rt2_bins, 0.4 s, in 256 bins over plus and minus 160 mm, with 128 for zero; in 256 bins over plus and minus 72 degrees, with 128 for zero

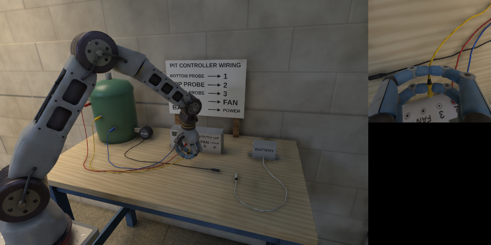R 787 -306 50, 11 12 -99, 21 97 14, 0, tips 19 -7 130, 18 6 130, -18 10 129, -18 -11 129. Base. Camera -7 -601 556, 87 33 -38, 33 -94 -6

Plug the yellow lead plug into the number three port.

0 165 132 115 141 133 145 255 128 128 128 128 128 128 128 128 128 128 128 128 128 128 128
